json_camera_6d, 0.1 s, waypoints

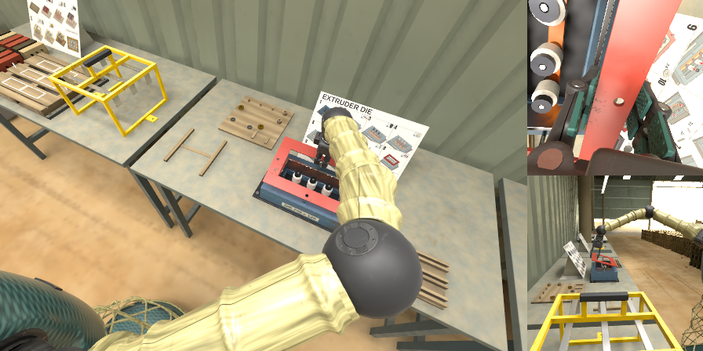R 226 -71 915, 7 36 93, 43 -85 30, 42. Base. Camera 863, 5 -57 -82
{"arm": {"position": [0.226, -0.071, 0.915], "rotation": [-0.899, -0.382, 0.214, 0.432, -0.851, 0.298], "gripper": 0.042}, "base": [0.000, 0.000, 0.000]}

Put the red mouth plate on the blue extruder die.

{"arm": {"position": [0.224, -0.070, 0.910], "rotation": [-0.896, -0.388, 0.217, 0.439, -0.847, 0.300], "gripper": 0.032}, "base": [0.000, 0.000, -0.001]}
